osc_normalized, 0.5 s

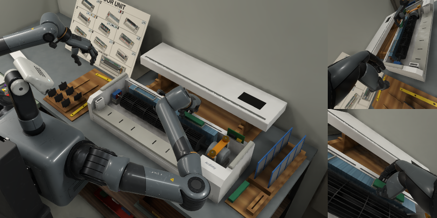R 565 -265 139, 5 12 -99, 99 -15 3, 21, tips 16 26 124, 25 65 125, 6 63 123, -14 43 56. L 514 210 256, 3 0 -100, -66 75 -2, 35, tips 17 -21 124, 26 -73 125, 6 -73 124, -13 -41 66. Base. Camera -378 -718 1165, 62 37 -69, 51 -86 0

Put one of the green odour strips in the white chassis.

[0.000, 0.000, 0.000, 0.000, 0.000, 0.000, -0.04, -0.001, -0.075, 0.000, 0.009, 0.089, 0.000, 0.000, 0.092, 0.002, 0.000, -0.009, 0.042, 0.000, 0.000, 0.000, 0.000, 0.000, 0.000, 0.26, 0.000, 0.000, 0.000, 0.000, 0.000, 0.000, 0.000, 0.000, 0.000, 0.000, 0.000, 0.000, 0.000, 0.000, 0.000]
